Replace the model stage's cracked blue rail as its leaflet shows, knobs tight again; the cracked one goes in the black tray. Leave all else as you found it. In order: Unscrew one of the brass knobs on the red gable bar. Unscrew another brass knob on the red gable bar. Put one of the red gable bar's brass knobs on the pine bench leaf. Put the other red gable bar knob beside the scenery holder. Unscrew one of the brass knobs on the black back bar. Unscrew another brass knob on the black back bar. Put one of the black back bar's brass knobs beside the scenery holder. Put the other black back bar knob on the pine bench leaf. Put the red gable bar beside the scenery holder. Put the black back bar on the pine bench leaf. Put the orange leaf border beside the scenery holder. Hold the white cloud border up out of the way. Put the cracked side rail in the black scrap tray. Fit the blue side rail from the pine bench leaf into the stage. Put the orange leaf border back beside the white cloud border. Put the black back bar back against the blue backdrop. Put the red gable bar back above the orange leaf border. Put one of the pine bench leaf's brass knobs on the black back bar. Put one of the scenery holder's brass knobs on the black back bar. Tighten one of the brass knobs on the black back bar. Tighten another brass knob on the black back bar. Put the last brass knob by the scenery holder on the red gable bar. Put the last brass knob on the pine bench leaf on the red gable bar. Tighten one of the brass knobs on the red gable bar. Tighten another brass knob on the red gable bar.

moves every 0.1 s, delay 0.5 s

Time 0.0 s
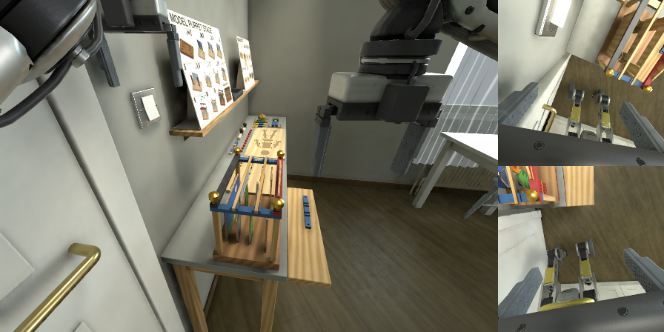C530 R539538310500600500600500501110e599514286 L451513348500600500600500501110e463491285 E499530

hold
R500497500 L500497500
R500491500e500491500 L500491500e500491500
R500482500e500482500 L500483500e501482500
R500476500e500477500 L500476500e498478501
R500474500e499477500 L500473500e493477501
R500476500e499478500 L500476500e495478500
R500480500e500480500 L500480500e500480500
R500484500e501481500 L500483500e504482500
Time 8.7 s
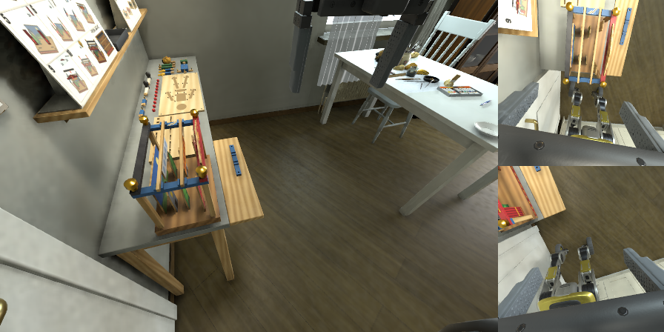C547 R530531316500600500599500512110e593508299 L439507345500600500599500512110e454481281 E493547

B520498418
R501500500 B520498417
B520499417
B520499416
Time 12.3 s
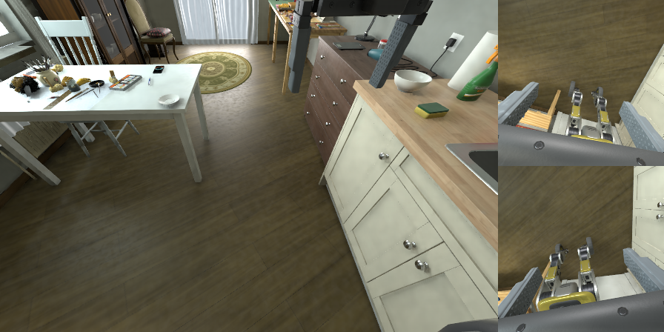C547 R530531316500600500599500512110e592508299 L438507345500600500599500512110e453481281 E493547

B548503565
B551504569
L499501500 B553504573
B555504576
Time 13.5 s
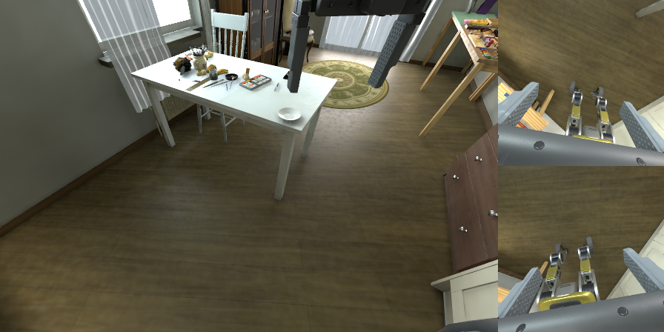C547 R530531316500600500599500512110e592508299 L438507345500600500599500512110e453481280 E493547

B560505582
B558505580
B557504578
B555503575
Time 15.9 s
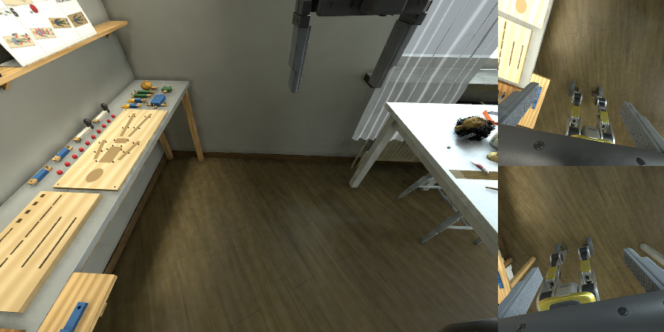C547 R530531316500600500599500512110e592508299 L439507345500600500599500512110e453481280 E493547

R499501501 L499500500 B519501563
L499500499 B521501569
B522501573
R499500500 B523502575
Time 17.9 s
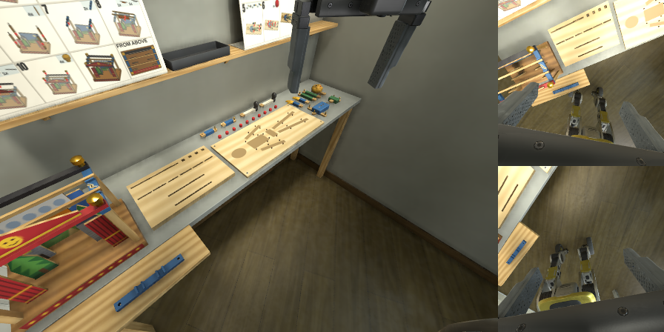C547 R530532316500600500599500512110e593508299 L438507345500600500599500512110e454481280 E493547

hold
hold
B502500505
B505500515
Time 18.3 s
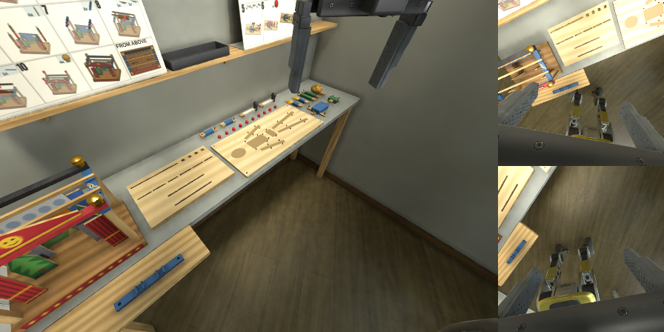C547 R530532316500600500599500512110e593508299 L438507345500600500599500512110e453481281 E493547

B508500527
L498501501 B511500538
B515501548
R499500500 L499500500 B518501557
R498500501 L499500500 B520501564
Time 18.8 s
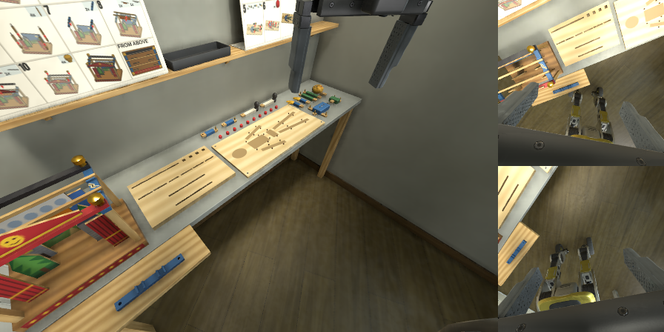C547 R530531316500600500599500512110e592508299 L438507345500600500599500512110e453481281 E493547

B521501570
L499500499 B522502574
B523502576
R499500500 B524502577
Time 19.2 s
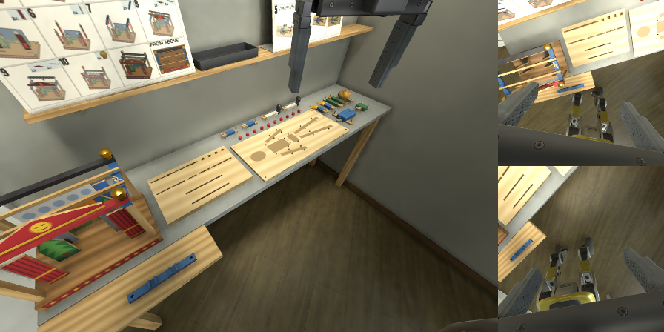C547 R530531316500600500599500512110e592508299 L438507345500600500599500512110e453481281 E493547

B523502576
B522501572
B520501567
B518501561
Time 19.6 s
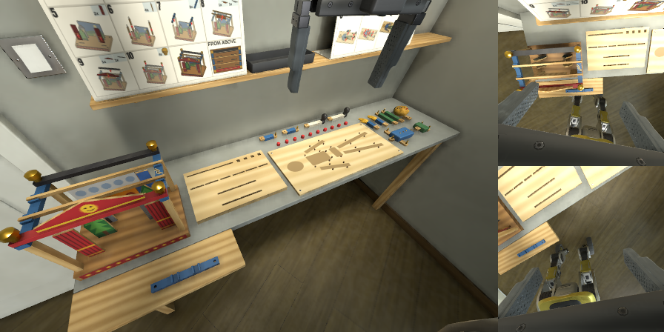C547 R530531316500600500599500512110e592508299 L438507345500600500599500512110e453481280 E493547

B516501553
L501500500 B514501543
B510500533
B507500522
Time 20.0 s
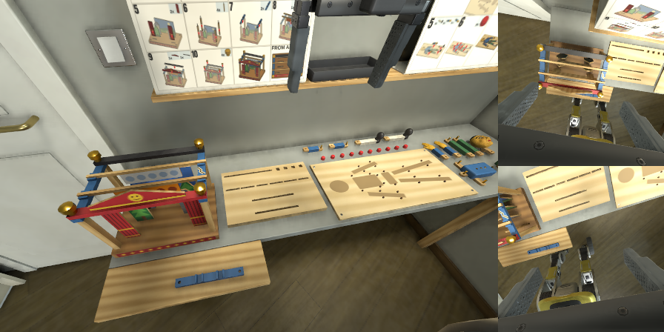C547 R530531316500600500599500512110e592508299 L438507345500600500599500512110e454481280 E493547

R502500499 L501499499 B503500511
R502500499 L501499500
hold
hold
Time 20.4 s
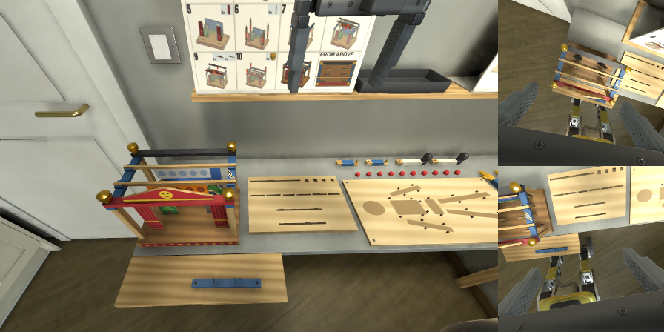C547 R530532316500600500599500512110e592508299 L438507345500600500599500512110e454481280 E493547

hold
hold
hold
L499500500
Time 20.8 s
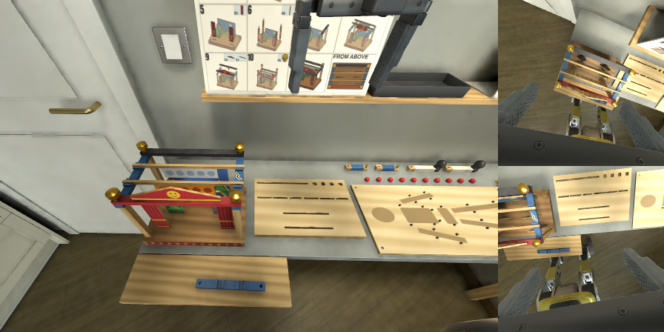C547 R530532316500600500599500512110e593508299 L438507345500600500599500512110e453481281 E493547

L497500501501501499500
L494501502501501498500
L492501502501501497500
L490501502501502497500e495503504
L488501503502502497500e496504504
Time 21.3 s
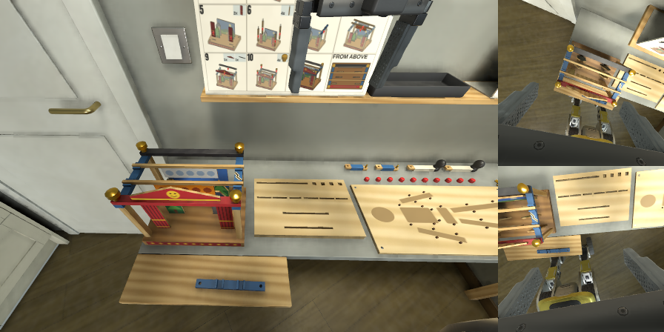C547 R530532316500600500599500512110e593508299 L438507345500600500599500512110e453481281 E493547

L486501504503503497500e493504504
L484501504503503496500e490505504
L482501504504504496500e490504504
L479501504505504496500e490504503
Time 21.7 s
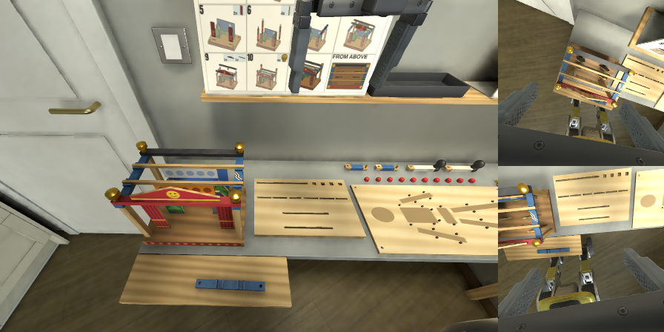C547 R530532316500600500599500512110e593508299 L435507346503600501599496510110e451481281 E493547

L477501504506504497500e489505504
L476501505506505497500e487505504
L475500505507506498500e486506505
L473500505508506499500e487507504
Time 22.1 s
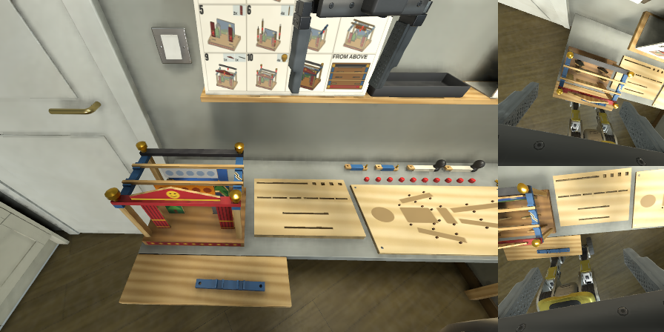C547 R530532316500600500599500512110e593508299 L429507347509599505599491506110e447483283 E493547

L472500504508507500500e486508504
L471499504509507501500e486508505
L470498504509508502500e484508503
L469498503510509503500e484509503
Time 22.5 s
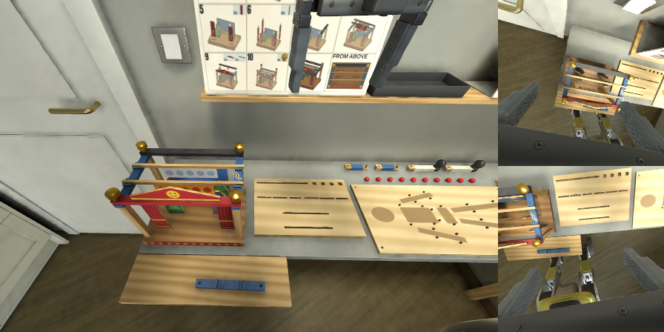C547 R530532316500600500599500512110e593508299 L419508349515598513599486497110e441486285 E493547

L470498503510510505500e485510504
L471497503509511507500e484511503
L472497502509512509500e486511504
L472498502509513510500e486512503
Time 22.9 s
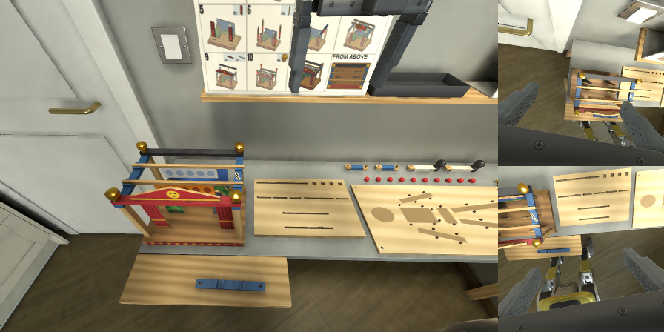C547 R530531316500600500599500512110e593508299 L406507351516596524598487485110e434489287 E493547

L474498502508514511500e485512502
L477499502506515512500e485512502
L479500502505516513500e485513501
L481501503504517514500e486514500
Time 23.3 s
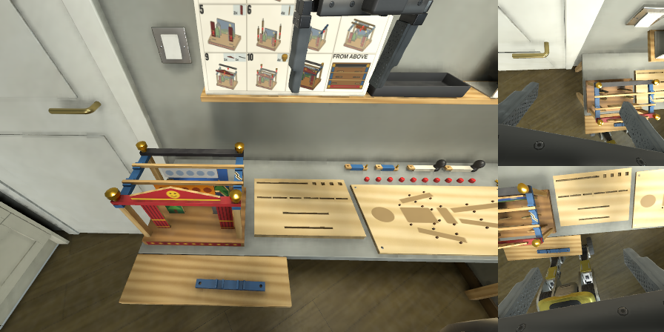C547 R530532316500600500599500512110e593508299 L393506352513593535595499468110e428494288 E493547

L484503503503518514500e487514500
L487506503502519514500e487515501
L489508504500519515500e487515500
L491511504498520515500e487514500
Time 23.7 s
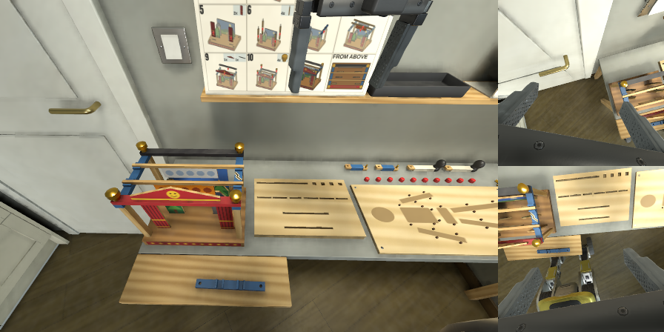C547 R530532316500600500599500512110e593508299 L382506353505590543583519448110e421499289 E493547

L494514504497521514500e488515500
L496517504496521513500e488515500
L497520503494522512500e488513498
L498523503493522510500e488512497
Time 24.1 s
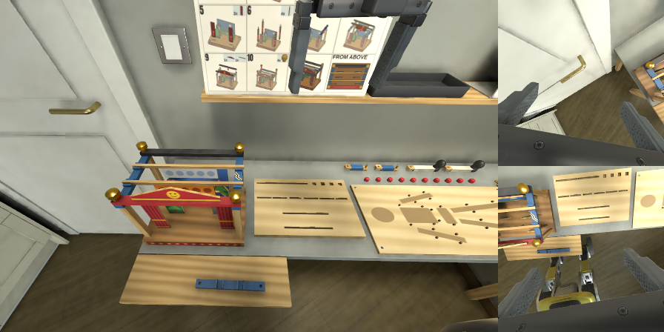C547 R530532316500600500599500512110e593508299 L375507354498589546559538429110e415505289 E493547

L499526502493521509500e489514498
L500528501492520508500e491514498
L501529499492520507500e489514498
L501529498491520505500e491513495
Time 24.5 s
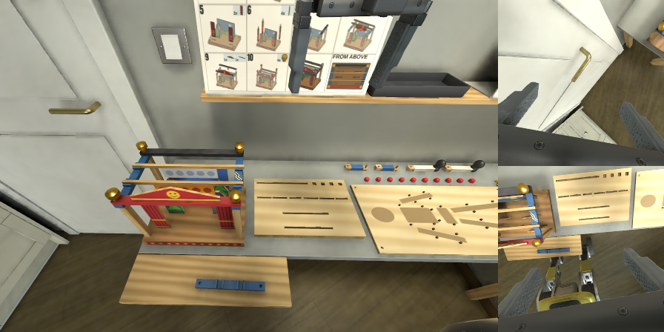C547 R530532316500600500599500512110e593508299 L373514356493591542525542413110e409511289 E493547

L500531496491519504500e491512497
L500531495491517503500e491512496
L501531494491516502500e492512496
L501529494492515501500e492509497
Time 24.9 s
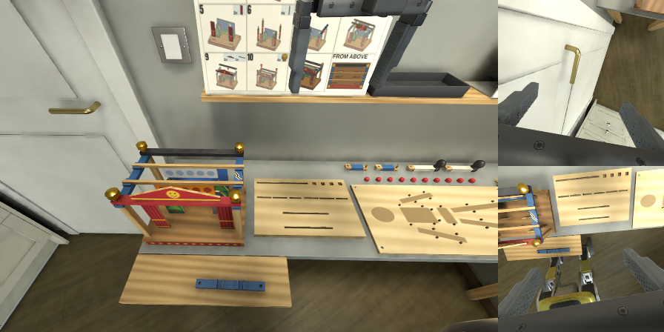C547 R530531316500600500599500512110e593508299 L373526357492594533490532406110e405517287 E493547

L500527493492514500500e494508495
L500525492492512500500e496508497
L500523491493510499500e495508497
L500521492494510499500e495508496
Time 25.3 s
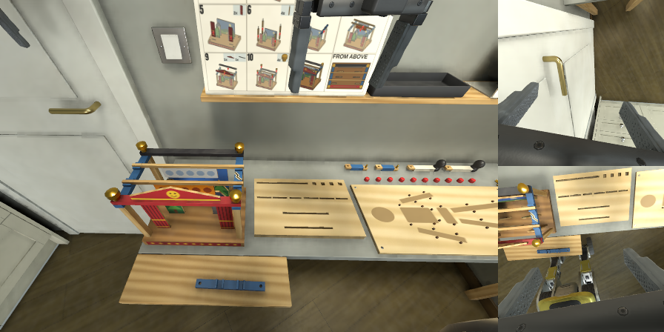C547 R530532316500600500599500512110e593508299 L373539355494598521462517409110e401523286 E493547

L500519492495508499500e495507497
Re500500500 L500515493495506499500e497504497
L500512494496505499500e497502500
L500508496498505499500
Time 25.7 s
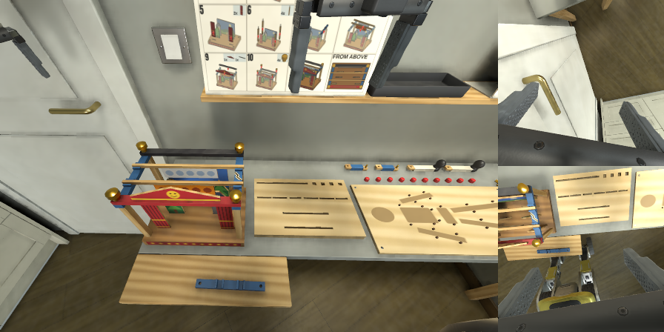C547 R530532316500600500599500512110e593508299 L373550352496599511446507416110e399526285 E493547

L499508497498503499500
L500503499
hold
hold
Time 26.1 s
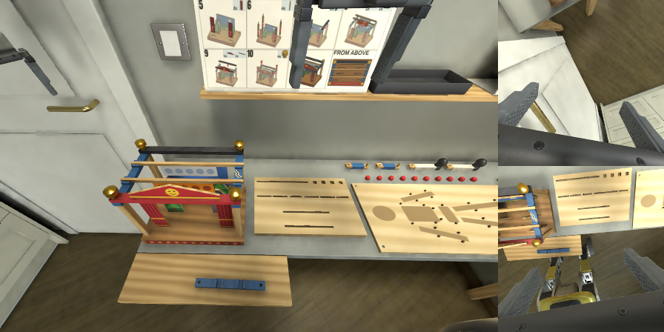C547 R530531316500600500599500512110e593507299 L373558348499600502435501424110e397528283 E493547

hold
R494491499500513500460e497483495 L507492495500506500460
R488484499500526500460e492471492 L517484489500513500460e483503485
R484485498500533500460e488475495 L526489481500519500460e474503475
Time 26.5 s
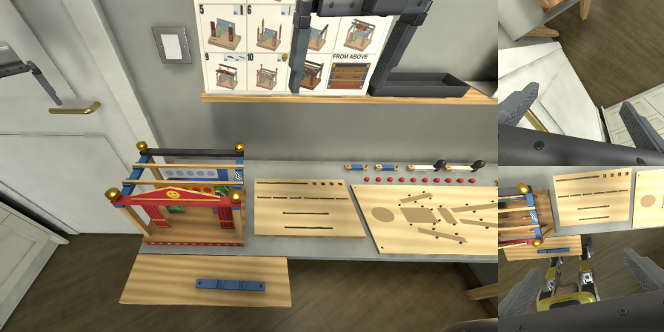C547 R530532316500600500599500512110e593508299 L373561347500600500432500427110e397529283 E493547

R483491498500537500466e487483499 L533499475500523500461e473505471
R482496499500541500500e487486500 L539507473499526500500e475505470
R480498498500545500500e486485499 L544512470499528499500e478500471
R479501498500547500500e485486499 L546517468499529499500e481495472
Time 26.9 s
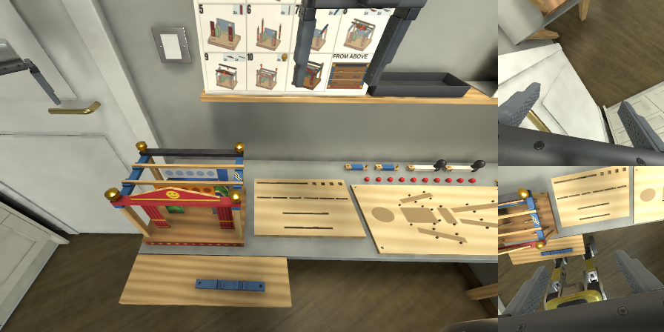C547 R528528316500600500600500493070e591501297 L376558345500600501425500434075e393530280 E493547

R479505497500548500500e486487499 L546520468499530499500e486497477
R480510497501549500500e487489498 L545522468499530498500e491504483
R480514498501549500500e488490498 L544525469499529499500e494508488
R481519497500548501500e488492499 L540526471499526499500
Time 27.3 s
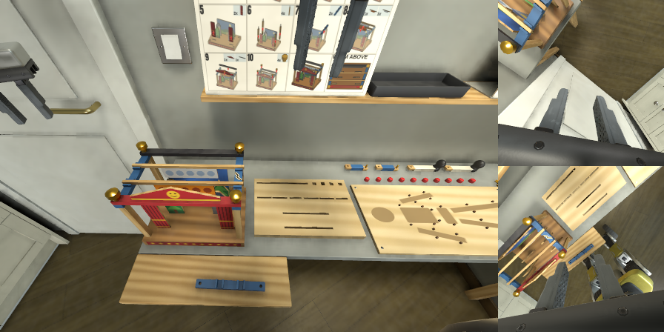C547 R519525315500600500577499436036e585494297 L393560333499600501406499466036e382532267 E493547

R481523496500548501500e488493500 L535527475499524499500
R482527496500548500500e487494500 L527526481500519499500
R483529496500548500500e486494500 L517524488500511499500
R485530496500548500500e486495500 L509518493500505499500
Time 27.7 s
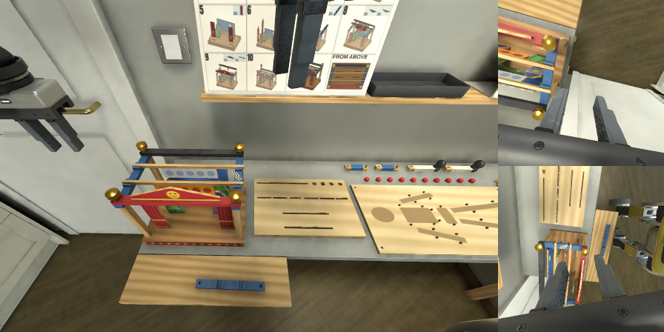C547 R510529314501600500514500401036e578489296 L412569320499600500401499510036e377532259 E493547

R486531497500549500500e486495500
R488530497501549500500e485494500 L501501500500501500500
R489529497501548500500e485494499
R491529497500548501500e484494498
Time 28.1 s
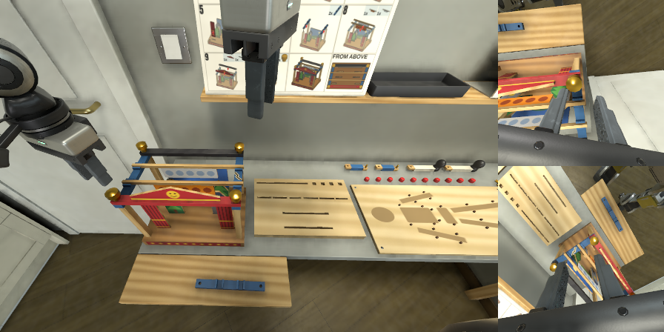C547 R502541312500600500444500417036e572486296 L424580311499600500407499537036e377536257 E493547

R492528497500549501500
R494527498500549500500
R495527498500548500500
R496529498500548500500
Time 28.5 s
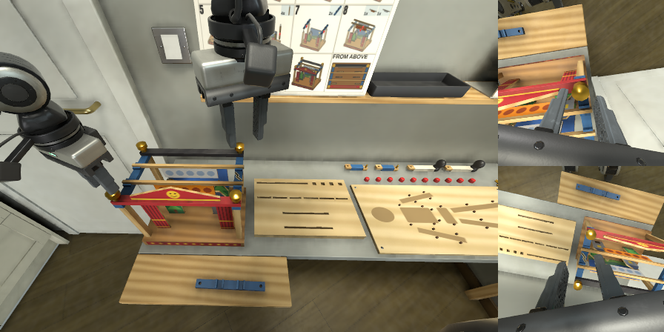C547 R497555311501600500403501476036e565484296 L425582310500600500408500539036e377537257 E493547

R496531498500548500500
R496530499500541500500
R497527499500528500500
R499519499500516500500
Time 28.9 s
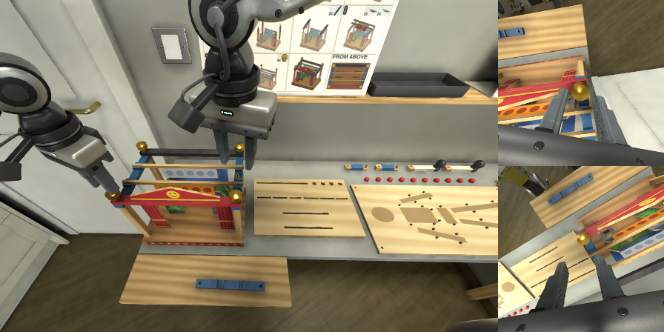C547 R494567310500600500412500548036e558481295 L425582310500600500408500539036e377537257 E493547

R500508499
hold
R500500500501500500500
hold
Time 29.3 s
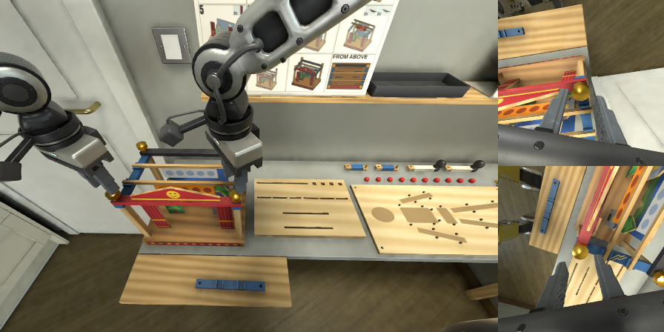C547 R492580309500600500454500589036e548481295 L425582310500600500408500539036e377537257 E493547

R500500500500500500500
R500505500 L500505500
R500514500 L500514500
R500519500 L500519500
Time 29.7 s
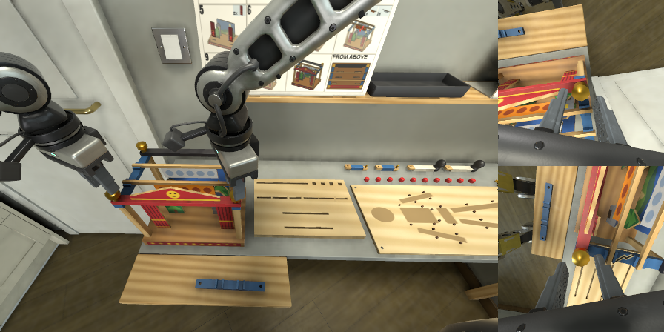C547 R492582309500600500459500591036e546482295 L425582310500600500408500539036e377537257 E493547

R500519501 L500519501
R500514500 L500514500
R500507500 L500507500
R500502500500488500480 L500502500500487500480
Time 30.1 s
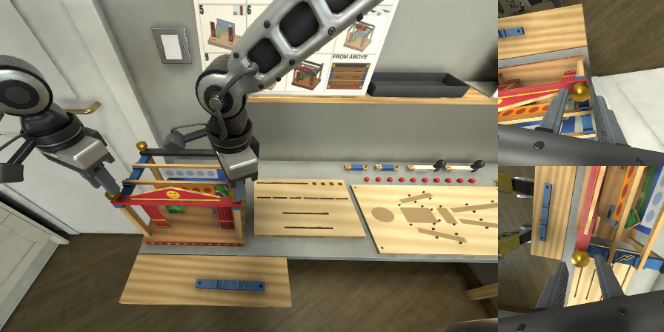C547 R492585309500600500459500591036e545483296 L425585310500600500408500539036e377538257 E493547

R500501500500466500500 L500501500500465500500
R500500501500450500500 L500500500500450500500
R500500501500445500500 L500500500500446500500
R500500500500445500500 L500500500500446500500
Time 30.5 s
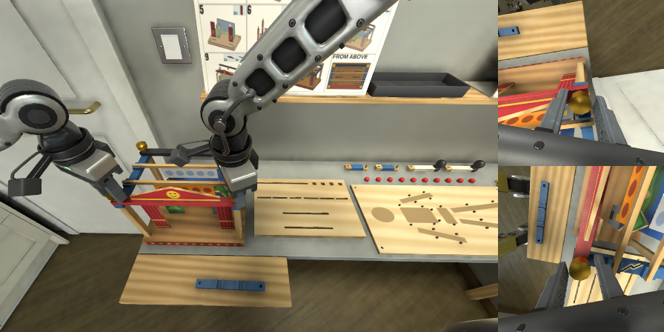C547 R492591309500600500459500591036e542486297 L425591310500600500408500539036e377540256 E493547

R500500500500445500500 L500500500500445500500e499499499
R500500500500446500500 L500500500500445500500
R500500501500446500500 L500500501500445500500
R500500501500445500500e508511506 L500500501500445500500
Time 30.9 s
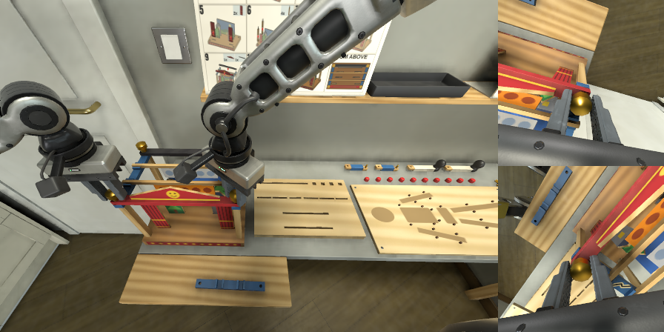C547 R492591309500600500418500557025e546489300 L425591310500600500401500485026e377541256 E493547

R500500500500445500500 L500500500500445500500
R500500500500445500500 L500500500500445500500
R500500500500445500500 L500500500500445500500
R500500500500446500500e505509504 L500500500500445500500e500499500
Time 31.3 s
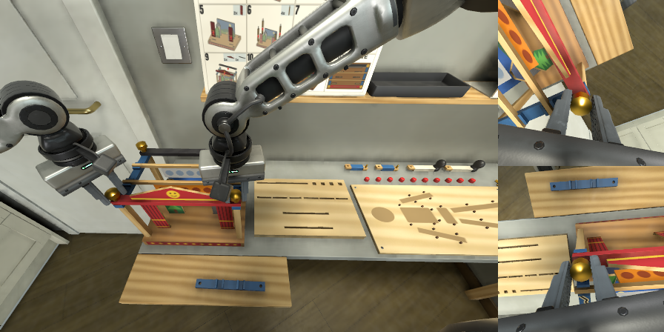C547 R492591309500600500405500467025e553497305 L425591310500600500454500411026e377541257 E493547

R500500500500446500500 L500500500500446500500
R500500500500445500500 L500500500500446500500
R500500500500445500500 L500500500500445500500
R500500500500445500500e503507502 L500500500500445500500
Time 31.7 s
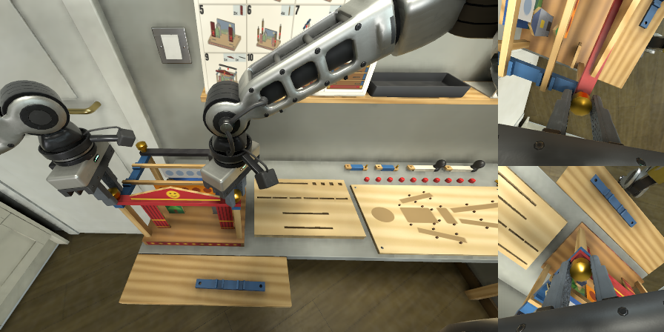C547 R492591309500600500452500413025e555501307 L425591310500600500524500403026e377542256 E493547

R500500500500445500500 L500500500500445500500
R500500500500445500500 L500500500500445500500
R500500501500445500500 L500500500500445500500e500499500
R500500501500446500500 L500500500500445500500
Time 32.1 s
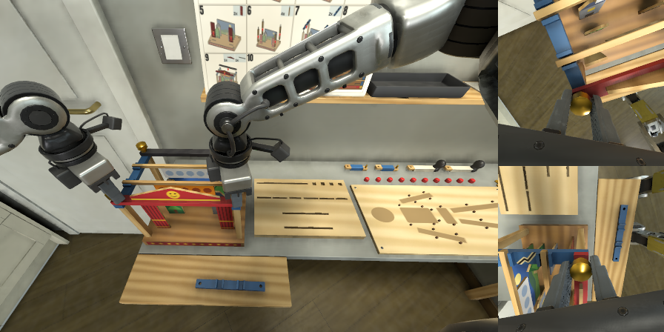C547 R492591309500600500541500409025e558507309 L425591310500600500592500462026e377543256 E493547

R500500500500446500500e502505501 L500500500500445500500
R500500500500445500500 L500500500500445500500
R500500500501445500500 L500500500500445500500
R500500500501445500500e502504501 L500500500500445500500
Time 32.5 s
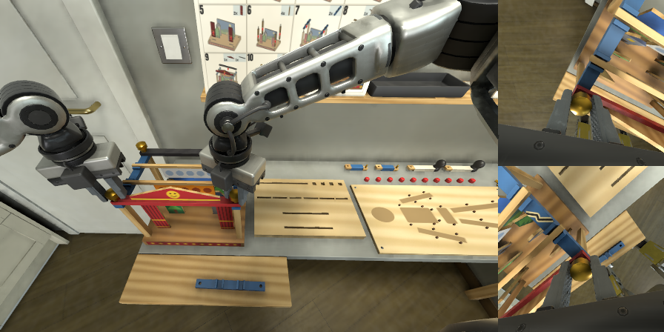C547 R492591309500600500595500470025e560510310 L425591310500600500590500543026e378544256 E493547

R500500500500445500500 L500500500500446500500
R500500500500458500500 L500500500500458500500e501500501
R500500500500480500500 L500500500500479500500
hold
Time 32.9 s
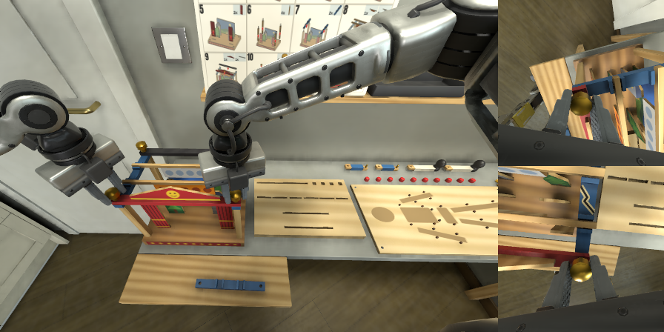C547 R492591309500600500587500550025e561513311 L425591310500600500529500596026e378545256 E493547

hold
R500500500500523500514 L500500500500523500515
R500500500500545500506e499495499 L500500500500545500506
R500500500500553500500 L500500500500552500500
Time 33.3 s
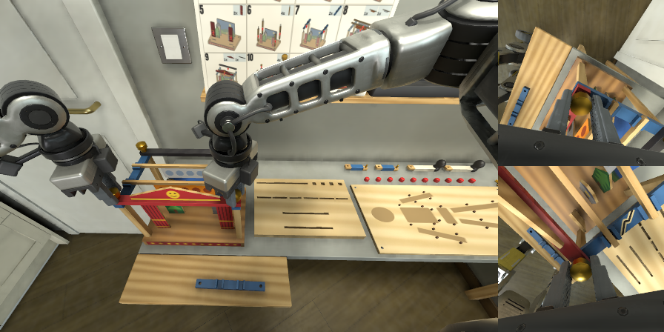C547 R492591309500600500544500590025e561515311 L425591310500600500470500595026e378545256 E493547

R500500500500554500500e497492498 L500500500500552500500
R500500500500554500500 L500500500500552500500
R500500500500554500500 L500500500500552500500e499495500
R500500500500554500500 L500500500500552500500
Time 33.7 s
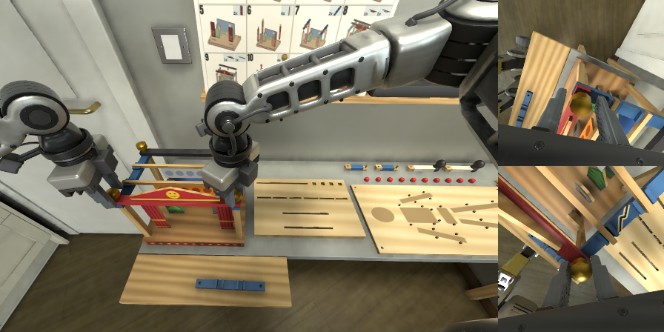C547 R492591309500600500571500570039e561514311 L425591310500600500503500600032e378545256 E493547

R500500500500554500500 L500500500500552500500
R500500500500554500500e497492498 L500500500499552500500
R500500500500553500500 L500500500499553500500
R500500500500553500500 L500500500500553500500
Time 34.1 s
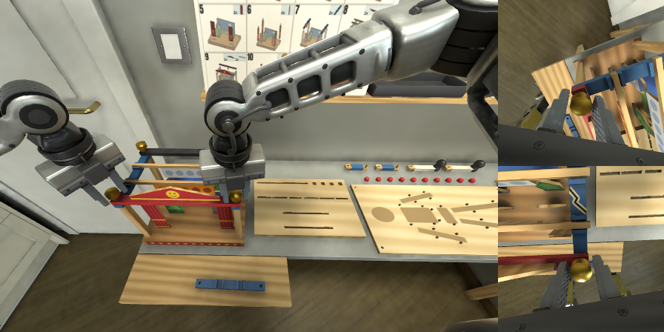C547 R492591309500600500600500496031e560511311 L425591310500600500573500568032e378544256 E493547

R500500500500554500500e496490497 L500500500500552500500
R500500500500554500500 L500500500500552500500
R500500500500554500500 L500500500500552500500
R500500500500554500500 L500500500500552500500
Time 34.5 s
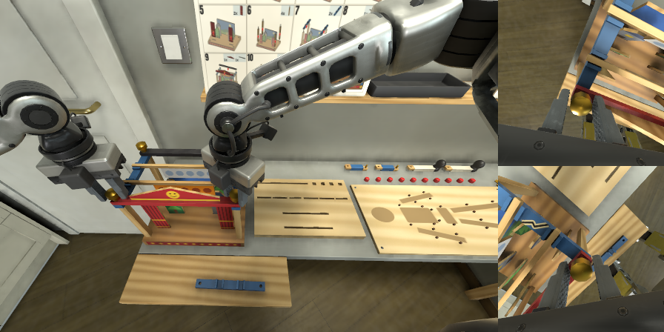C547 R492591309500600500566500424031e559508310 L425591310500600499600500495032e378543257 E493547

R500500500500554500500e494488495 L500500500500552500500
R500500500500554500500 L500500500500553500500e499495500
R500500500500554500500 L499500500500553499500
R500500500500554500500 L500500500500552499500
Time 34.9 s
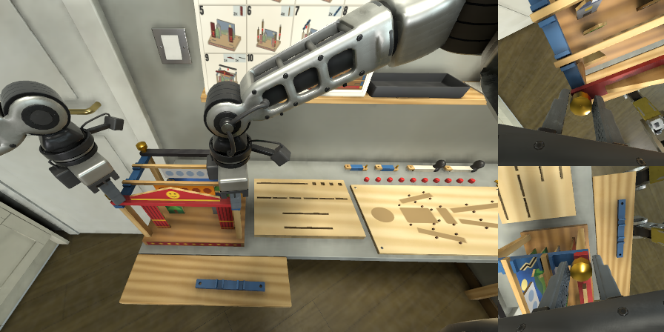C547 R492591309500600500489500401031e557504309 L425591310500600500567500426032e378543257 E493547

R500500500500553500500 L500500500500552500500
R500499500500553500500e490486492 L500500500500552500500
R500500500500554500500 L500500500500552500500
R500500500500554500500 L500500500501553500500
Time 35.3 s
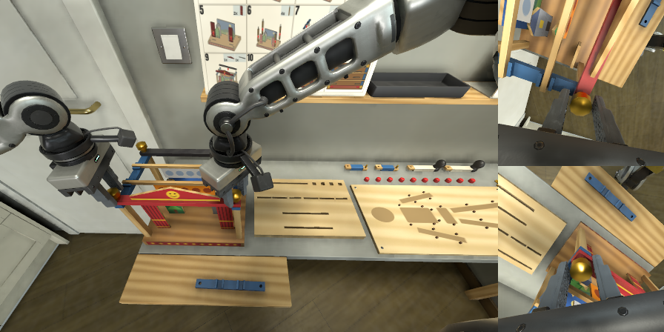C547 R492591309500600500420500440031e554499307 L425591310500600500493500400032e377542257 E493547

R500500500500554500500 L500500500501553500500
R500500499500554499500 L500500500500552500500e500496501
R500500499500553499500 L500500500500552500500
R500499500500553500500 L500500500500552500500
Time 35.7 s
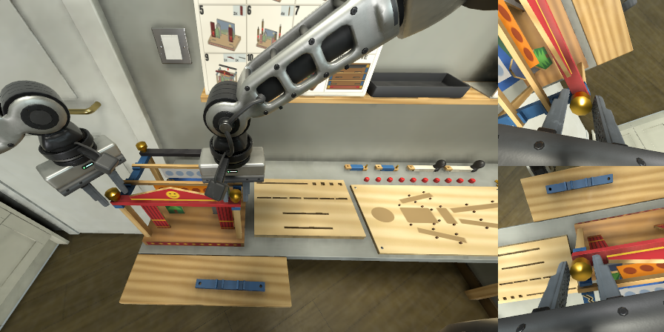C547 R492591309500600500402500517031e550493303 L425591310500600499424499435032e377542257 E493547

R500499501500546501487 L500500500500545500487
R500500500500509500500 L500500500500508500500
R500501500500468500500 L500500500500468500500
R500500500500449500500 L500500501500449500500
